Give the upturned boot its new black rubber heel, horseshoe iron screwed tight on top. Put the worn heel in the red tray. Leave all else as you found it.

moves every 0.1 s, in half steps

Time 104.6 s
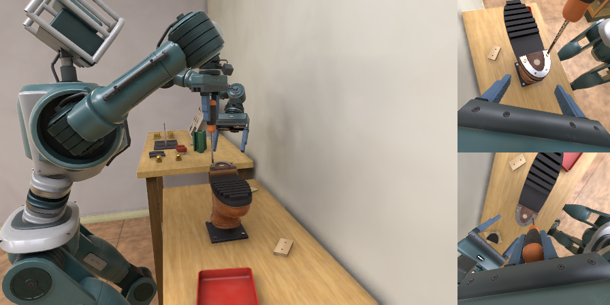C513 R481528473498600500438499422027e480481398 L493557491482581445405500531090e435492546

R498500500500610500500
R498500498500616500500e477468496
R500500498500616500500
R500498500500616500500
R500498500500616500500e474468500
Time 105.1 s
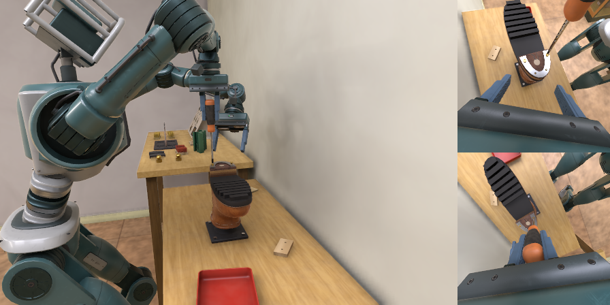C513 R481528473499600501402499520027e475473397 L493557491482581445405500531090e435492546

R500498500500616500500
R498498500500616500500e468464505
R498500500500616502500
R500500500500616502500e465466510
R500500500498616500500e471474511
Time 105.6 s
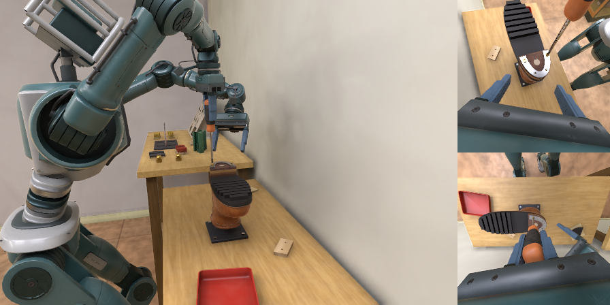C513 R481528473500600502468498595027e467464398 L493557491482581445405500531090e435492546

R500500500498616500500e483486507
R500502502500610500500e494496503
R500506500500582500500
R500508500500544500500e510506498
R500506500500480500500e529526491
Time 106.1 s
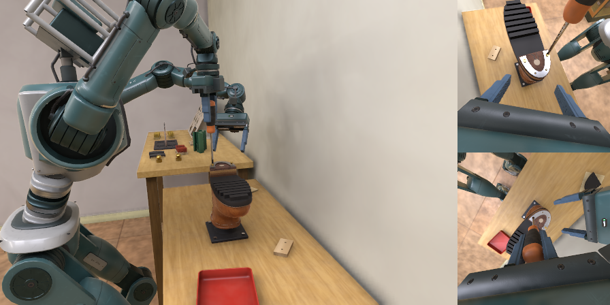C513 R480529473501600501545499589027e465463399 L493557491482581445405500531090e435492546

R502504500500424500500
R502502498500396500500
R500504498500390500500
R500504498500390500500
R502504498500390500500e526530498
